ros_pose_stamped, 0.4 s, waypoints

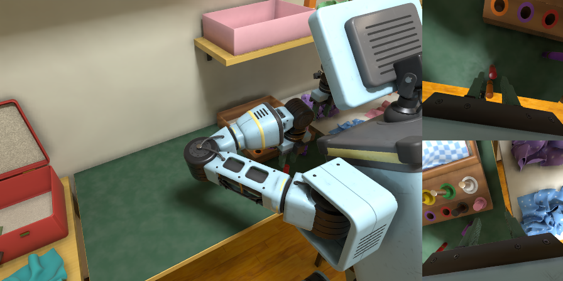R 494 -146 129, 8 0 -100, -1 -100 -1, 53. L 368 111 101, 8 -1 -100, -1 -100 1, 36. Base. Camera -148 611 762, 72 -31 -63, -44 -89 -7
right_pose: {position: {x: 0.4943, y: -0.1462, z: 0.1288}, orientation: {x: -0.999, y: 0.007, z: -0.040, w: 0.003}}
right_gripper: {position: 0.0528}
left_pose: {position: {x: 0.3683, y: 0.1110, z: 0.1005}, orientation: {x: 0.999, y: -0.003, z: 0.040, w: 0.005}}
left_gripper: {position: 0.0365}
base: {forward: 0.0000, left: 0.0000, turn_left: 0.000}

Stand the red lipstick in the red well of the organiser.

right_pose: {position: {x: 0.4563, y: -0.1975, z: 0.1471}, orientation: {x: -1.000, y: 0.005, z: -0.026, w: 0.004}}
right_gripper: {position: 0.0698}
left_pose: {position: {x: 0.3692, y: 0.1098, z: 0.0839}, orientation: {x: 0.999, y: -0.004, z: 0.040, w: 0.005}}
base: {forward: 0.0000, left: -0.0001, turn_left: 0.000}
